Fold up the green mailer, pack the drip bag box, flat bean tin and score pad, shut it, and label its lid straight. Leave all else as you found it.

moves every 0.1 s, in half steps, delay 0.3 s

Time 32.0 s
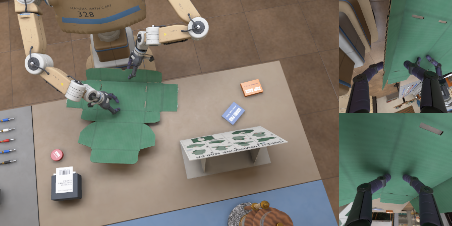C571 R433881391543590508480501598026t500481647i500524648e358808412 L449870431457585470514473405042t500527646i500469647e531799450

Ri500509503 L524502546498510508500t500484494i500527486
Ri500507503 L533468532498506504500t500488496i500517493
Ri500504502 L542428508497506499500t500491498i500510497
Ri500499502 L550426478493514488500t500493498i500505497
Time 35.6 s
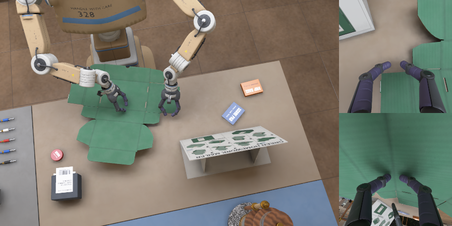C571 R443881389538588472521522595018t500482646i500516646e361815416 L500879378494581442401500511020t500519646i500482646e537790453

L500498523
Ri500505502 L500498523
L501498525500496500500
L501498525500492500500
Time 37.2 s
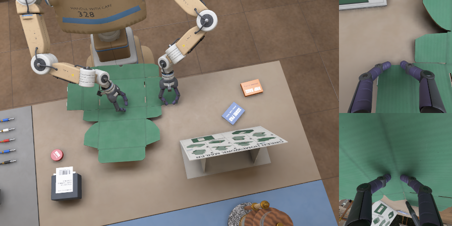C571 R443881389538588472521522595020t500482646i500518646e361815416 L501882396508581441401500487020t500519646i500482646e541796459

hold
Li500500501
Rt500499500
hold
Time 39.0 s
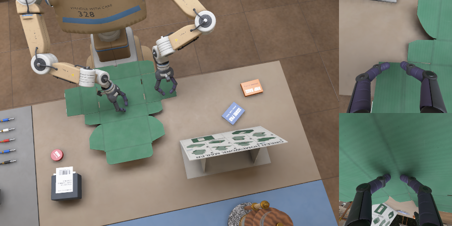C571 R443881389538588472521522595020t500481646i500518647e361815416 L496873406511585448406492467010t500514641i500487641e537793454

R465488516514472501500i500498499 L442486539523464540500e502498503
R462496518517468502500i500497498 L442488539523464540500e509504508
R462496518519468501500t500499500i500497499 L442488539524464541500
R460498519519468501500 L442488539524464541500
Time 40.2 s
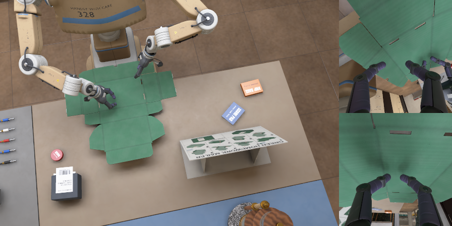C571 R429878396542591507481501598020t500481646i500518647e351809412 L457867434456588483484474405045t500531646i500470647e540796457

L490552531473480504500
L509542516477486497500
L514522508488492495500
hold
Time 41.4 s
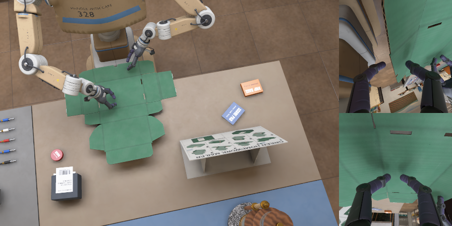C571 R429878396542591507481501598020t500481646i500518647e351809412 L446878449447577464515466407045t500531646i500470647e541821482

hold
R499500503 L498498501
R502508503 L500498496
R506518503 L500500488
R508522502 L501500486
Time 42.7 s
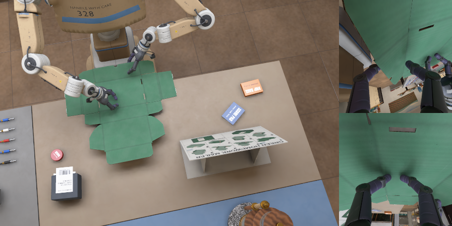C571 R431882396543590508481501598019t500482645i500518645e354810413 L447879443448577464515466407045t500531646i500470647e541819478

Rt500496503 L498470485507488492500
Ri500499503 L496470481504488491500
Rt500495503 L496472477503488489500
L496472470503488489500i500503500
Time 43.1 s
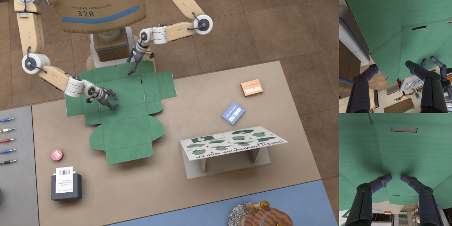C571 R431882396542590508481501598019t500484645i500519645e354810413 L447874440453581466520473406047t500531646i500468647e538814467

Rt500495503i500499503 L496474465500488488500i500505499
Rt500494503 L497476460498488489500i500507499
L499482454498488489500i500509499e452442449
L502488455497492490500i500511499e464448463
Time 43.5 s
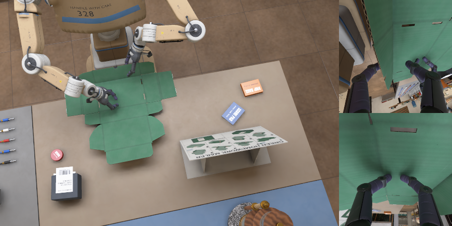C571 R431882396542590508480501598018t500483646i500518646e354810413 L446868434463585463527472408051t500531646i500464647e525803448

Rt500494502 L503494454495494491500i500512498e481472479
L503502454494496494500i500512498e489492493
Rt500493502 L504508456494496494500i500512498
L504512463494496494500i500512498
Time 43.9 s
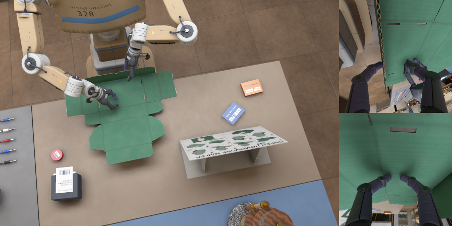C571 R431882396542590508480501598018t500483646i500518647e354810413 L447866426470587460530469410050t500531646i500465647e519795441

L502514468494498494500
Ri500502503 L503514477i500511498
L504510486496498498500
L504506491i500508499
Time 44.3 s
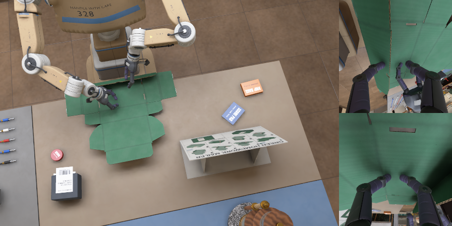C571 R431882397542590508480500598018t500482646i500517646e354810413 L447868418475587457531465412045t500531646i500469646e517795440

hold
Rt500494503i500503503
Ri500504503 L502506492i500508500
hold
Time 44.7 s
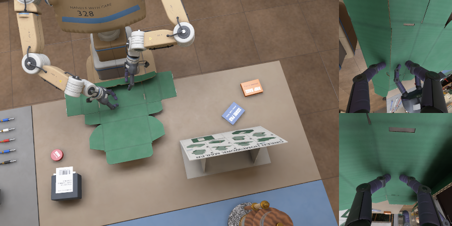C571 R431882397542590508480500598018t500481646i500516646e354810413 L447869416477587456531464412044t500531646i500470646e516796440

Ri500504502 L502504492496500500500
Ri500505502
L502506492
Li500508501
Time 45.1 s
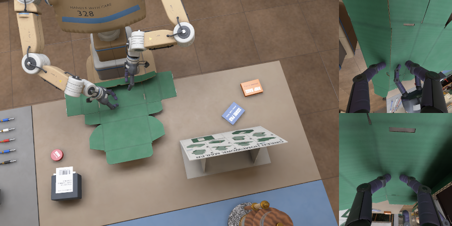C571 R431882397542590508481501598018t500482646i500517647e354810413 L447869416477587456530464412045t500531646i500470646e516796440

hold
Rt500492503
hold
Ri500505503
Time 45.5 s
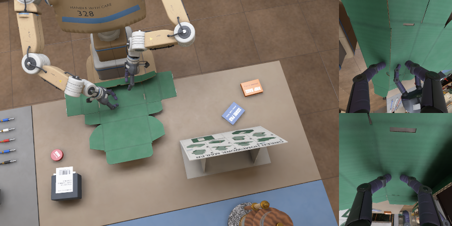C571 R431882396542590507481501598018t500483646i500518646e354810413 L447870416476587456530464412045t500531646i500470646e516796440

hold
Rt500491502 Li500507500
hold
L501508490
hold
Rt500492503
Ri500507504
hold
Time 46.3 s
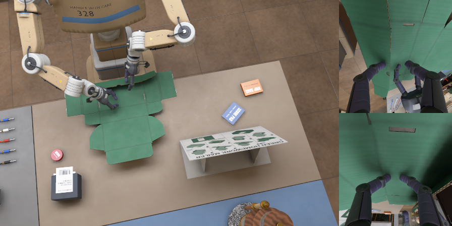C571 R431882397542590508481501598019t500481645i500517646e354810413 L447870416476587456530464412045t500531646i500470646e516796440

Rt500493503
Ri500508504 Li500507501
hold
L501508490i500506501
Ri500509504
Rt500493503
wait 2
Rt500493503i500509504
hold
Ri500510504 L501510490
Ri500510505 Li500507500
hold
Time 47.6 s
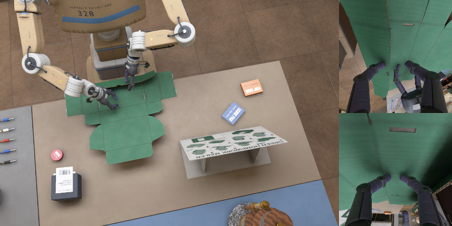C571 R431882396542590508481501598019t500482646i500517646e354810413 L447869415476587457530464412045t500531646i500469647e517796440

hold
Rt500494503
hold
Ri500511504 L501506495
L501496506498500501500
Ri500511504 L500486521500500504500
Ri500511504 L498482540502502508500i500505500
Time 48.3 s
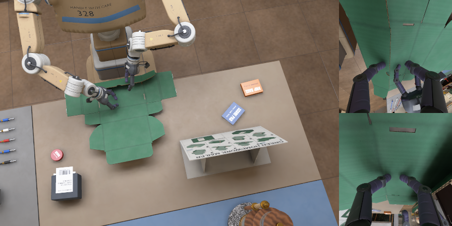C571 R431882396542590508481501598018t500482646i500517647e354810413 L447870415476587457530464412045t500531646i500469646e517796440

L497482555505504509500
Rt500492503 L496490560507504508500i500501500
L496502556505504509500i500499500
L498510548503508510500
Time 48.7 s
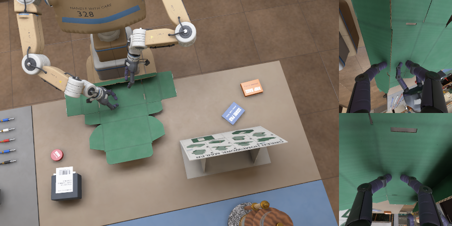C571 R431882396542590508480500598018t500483646i500519647e354810413 L447867421472587459531467411041t500531646i500474647e518795441

Rt500491502 L502512536501510509500i500496500
L503506521i500496500e529528527
L502500508501502502500
Rt500491503
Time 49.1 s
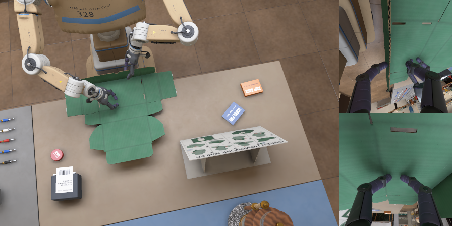C571 R431882396542590508480500598018t500483646i500519647e354810413 L446867431466586462529471409041t500531646i500474647e521798443

hold
hold
hold
Ri500511505 L503500501
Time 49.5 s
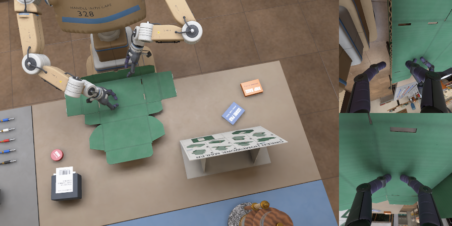C571 R431882396542590508480500598019t500482645i500518646e354810413 L446868434463586463527472408045t500531646i500470647e525801446

hold
hold
R504516507 L483506494499498498500
R504508507t500491503 L461514485499496498500
R504500507 L452518482501496497500
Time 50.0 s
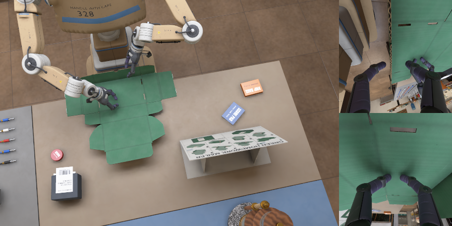C571 R431882396542590508480500598019t500482645i500518646e354810413 L446868434463586463527472408045t500531646i500470647e525801447

R502494508 L456516484500496496500
R500494507t500497501 L463514484498496497500
R499496505t500505499 L475508485
Rt500507498i500503500 L488502484
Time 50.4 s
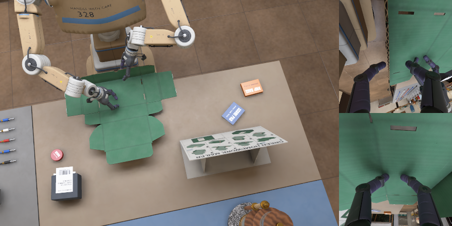C571 R431881396542590508480500598028t500475648i500520649e355810413 L439872430466586463529472408045t500531646i500470647e516803443

Ri500500499 L499500482
Ri500497498 L503498482
Ri500493497 L503498485
Ri500493497 L502498492
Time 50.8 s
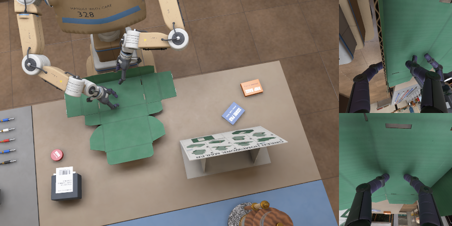C571 R431881397542590508480500598031t500480647i500527650e354810413 L435874425467586462530471409046t500531646i500469647e510805441

Ri500494498
L499494510
L496490514
L497492511
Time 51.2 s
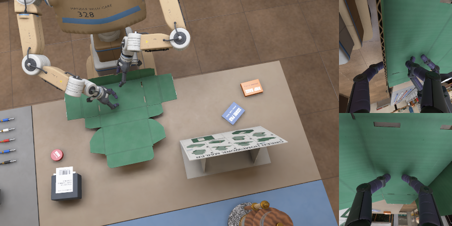C571 R431881397542590508480500598024t500481646i500521647e354810413 L435874423467586462530471409046t500531646i500469647e511804441

Rt500501500
hold
hold
hold
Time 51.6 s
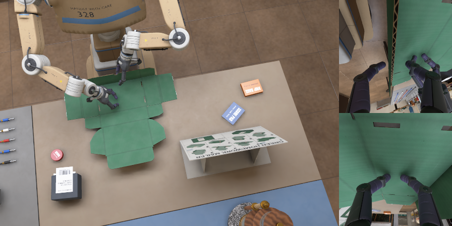C571 R431881397542590508480500598021t500481646i500519647e354810413 L435873424467586462530471409045t500531646i500470647e510804441

hold
L498496504
hold
L498498504
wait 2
R490496519493502511500 L529468518t500505500i500495500
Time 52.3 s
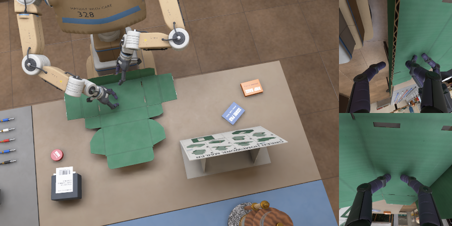C571 R431881397542590508480500598020t500482646i500519647e354810413 L435873425467586462530471409045t500531646i500470647e510804440

R483494535487504521500 L558438531t500517500i500483500e539426491
R484496540485504522500e515484494 L571428535t500528500i500471500e549392492
R487504533488502519500e518476492 L576432527t500525500e561398509
R493514520493500511500e513484495 L581448504t500515499i500483499
R498522508e509498499 L585466478
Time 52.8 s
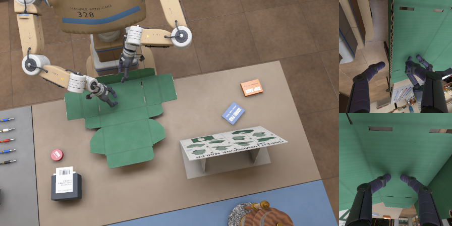C571 R429880400535594503482503598020t500482646i500519647e355810413 L440867428467586461530471409055t500536646i500465647e514797439

R498520501 L585480460e605504589
R497518499 L585488448
Ri500504503 L582496443503498501500
Ri500504504 L580504439505496501500
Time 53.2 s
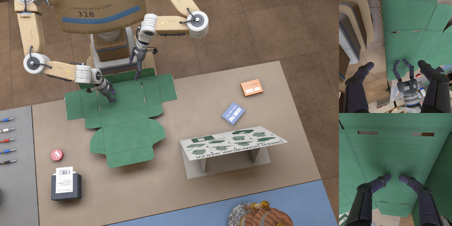C571 R428882405527596497482508598017t500482646i500515644e357806411 L460855428467586461530471409104t500561646i500440647e538784452

Rt500499500i500505504 L572516437512496505500
L565526432517494506500
Ri500506505 L558538429521490509500
L551550429527488510500
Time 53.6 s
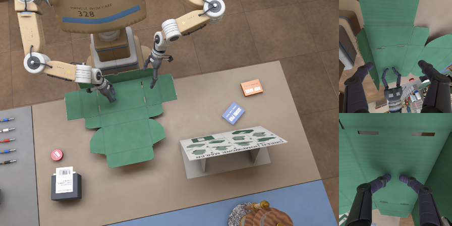C571 R428882405527596497482508598017t500482646i500516644e357806411 L478856415467587464532475409105t500561646i500439647e548785465

Ri500507506 L547556429529486511500
Ri500508506 L541552432528486509500
L526530457516490504500
Ri500510507
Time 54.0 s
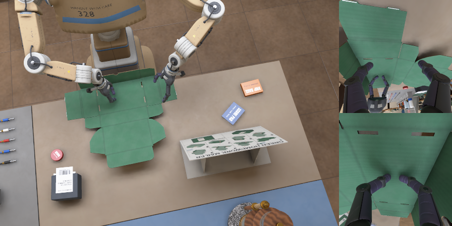C571 R428882405527596498482507598017t500481646i500515644e357806411 L490866400462590479539495408105t500561646i500439647e542788458

hold
Ri500511507 L498498501
Ri500512506 L498500501500500500500
Ri500513506
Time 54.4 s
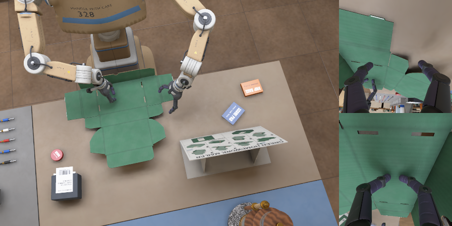C571 R428882405527596498482507598017t500481646i500515645e358806411 L495871393459590486544506410105t500561646i500439647e537789452

Ri500514506
L498496501
Ri500515506
L497496499
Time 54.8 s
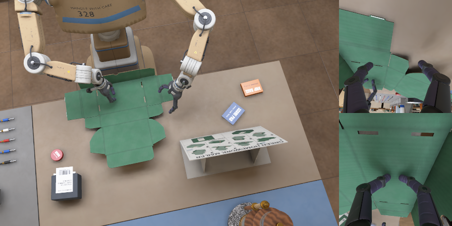C571 R428882405526596498482507598017t500481646i500515645e358806411 L495871393459590486544506410105t500561646i500439647e537789452

Ri500516506 L497496499
Ri500516507
Ri500517507
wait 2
Ri500518506 L488522503
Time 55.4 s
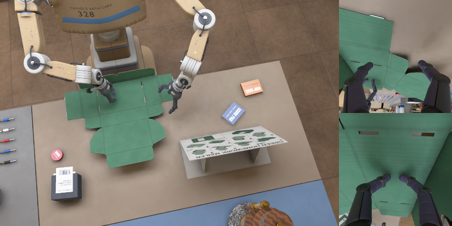C571 R428882404526596498482507598018t500481646i500516646e358806411 L495871393459590486544506410105t500561646i500439647e537789452

L473546504
Ri500519506 L464546505
L458532504498500504500
Ri500519506 L458516504495500507500
Ri500520506 L455502503494500510500
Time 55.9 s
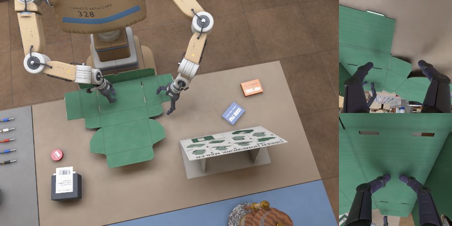C571 R428881404526596498482507598019t500481646i500516646e357806411 L491878393459590486544506410105t500561646i500439647e535792451

L451498499495500512500
L447498496494502513500
L442498497492504514500t500495502e488514495
Ri500521506 L438500497493504516500t500492503e485516495
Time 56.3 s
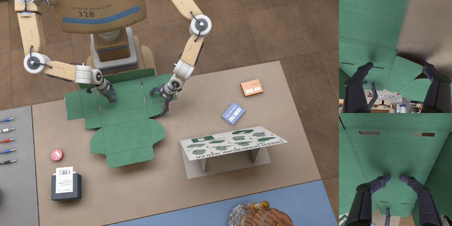C571 R428881404526596498482507598019t500481646i500517646e358806411 L482881393454587483544506410108t500564645i500439647e533797451

L441500495493504516500t500492502
L447500496492504514500
L460498507487504510500t500493502
Ri500521506 L479494515482502508500
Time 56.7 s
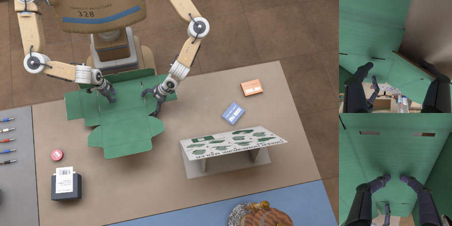C571 R428881404526596498482507598019t500481646i500517646e358805411 L472881391446581479542505410107t500563646i500439647e531800451

Ri500521506 L487494521479502508500
L488494523481502507500
Ri500522506 L488496523482502506500t500494501
L488498523483502507500
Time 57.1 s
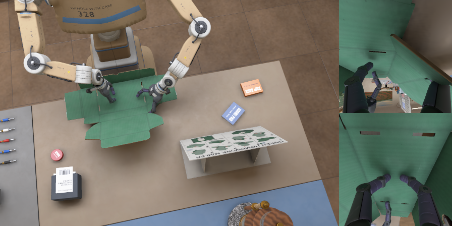C571 R428881404526596498482507598020t500481646i500517646e357805411 L466879391440574470541496409106t500562646i500439647e535804456

L491500524484504509500t500494501
L492500526484504509500
Ri500523506 L490502527486502508500
L492506526488502507500
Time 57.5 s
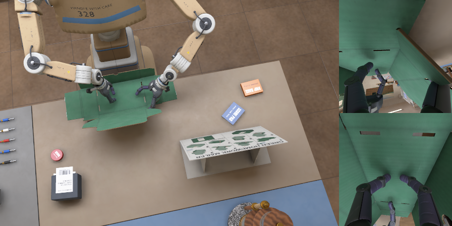C571 R428881404526596498482507598020t500481646i500517646e357805411 L465877394437567462541487410105t500561646i500439647e538806461

L493508527488502503500
L492510526488502500500
L493512520487500498500
L496514514486500499500t500496502
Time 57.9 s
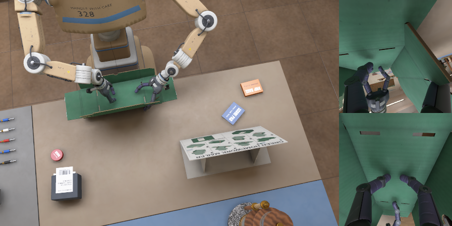C571 R428881404527596498482507598020t500481646i500517646e357805411 L464877397433560456540479411104t500560646i500439647e541809468

Ri500524506 L494516510486502499500
L496516509488502500500
L498518508490500499500t500497501
L497518506491500496500
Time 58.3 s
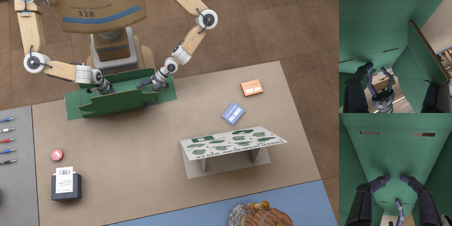C571 R428881404527596498482507598020t500481646i500517646e358805411 L464878400434556449540468414104t500560646i500439647e543812472

hold
Ri500525506 Lt500498500
Lt500499500i500496501
hold
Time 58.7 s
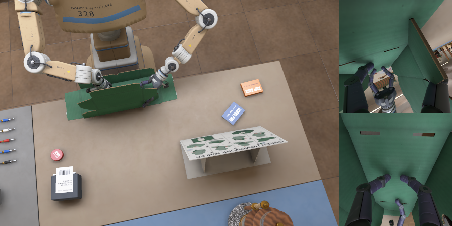C571 R428881404526596498482507598020t500481646i500517646e358805411 L463877400433552447539465415101t500559647i500442646e543813474

Lt500499500i500495501
R493516504t500494500i500532504 Lt500499500
R465492500501502497500t500482500i500547500 Li500494500
R431464494503504494500t500481500i500552497e418482490 Li500493500
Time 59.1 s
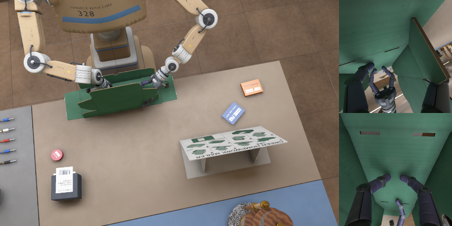C571 R428881404526596498482507598020t500481646i500517646e358805411 L464877401433552448539465415101t500560647i500442647e543813474

R408456484512510481500i500542493 Lt500499500
R398462476522518471500i500496498
R393474472527522463500i500477501 Lt500500499i500493500
R392478470528522461500i500472502 Li500492499
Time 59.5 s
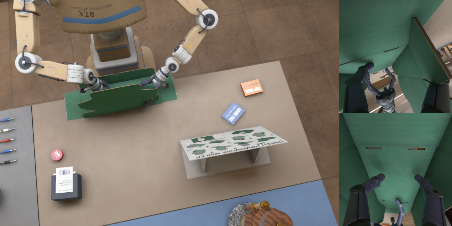C571 R416876402532595501486504599085t500463646i500564646e342803410 L464877400432552448539466414102t500560646i500441647e543813474

R397478465528520461500
R404480459526520464500i500492500 Lt500500501i500491499
R428488436521516472500
R462496418512510481500 Lt500499501i500490499
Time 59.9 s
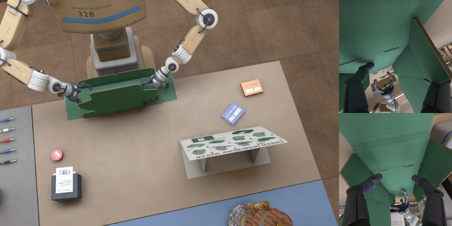C571 R397871397554584510500488599065t500461646i500543647e318804418 L464877400432553448539466414102t500561645i500442647e543813474

R503500422507506492500
R533502441503506498500
R561500481501506502500 Li500490498
R569498520501510502500 Li500490498
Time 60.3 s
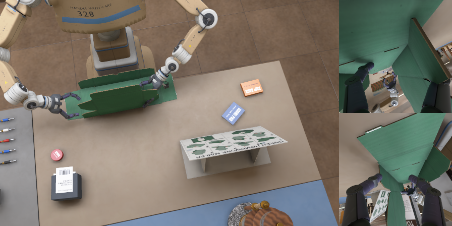C571 R385869383569571514506475596061t500461646i500539647e312802420 L464877400432552448539466415104t500562646i500441647e543813474

R549496536503520501500 Lt500498500i500490498
R518494538506532499500 Li500489499
R502494536508536498500
R502494536510536497500 Lt500498501
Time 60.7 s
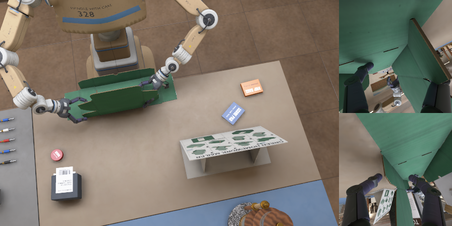C571 R398869380570571512512472595061t500461646i500539647e321804416 L464877400432552448539466415105t500562646i500440646e543813474

R507496535510536497500
R513496539511536498500 Li500488498
R522496542511534498500t500502500
R535496544510534497500 Li500488498
